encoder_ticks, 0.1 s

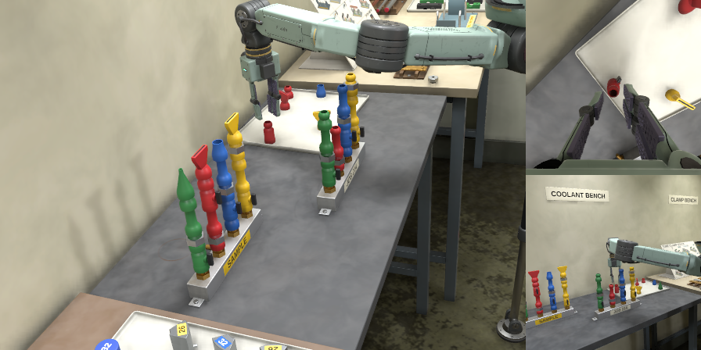R joints -39 104 90 81 76 92 12, 808 -22 76, 0 0 -100, -81 -59 0, 32. Torso joints 618. Base. Camera 540 1376 717, 18 -84 -50, -98 -14 -12
1601,3230,3076,2974,2915,3092,2179,32,618,0,0,2048

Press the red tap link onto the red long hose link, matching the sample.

1600,3227,3078,2977,2918,3088,2179,32,618,0,0,2048
